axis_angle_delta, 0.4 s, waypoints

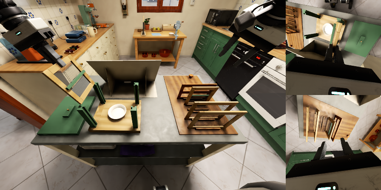R 408 -332 367, 36 -11 -93, 85 45 28, 46. L 471 264 339, -7 -33 -94, 9 94 -34, 7. Base. Head -5 46. Camera 121 -8 507, 70 -7 -71, -9 -100 0

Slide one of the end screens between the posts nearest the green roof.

right position: 0.0 0.1 0.0
left position: 0.0 0.3 -0.8; rotation: -0.32 0.06 0.95 1.5; gripper: 0.0
head: 0.1 0.0
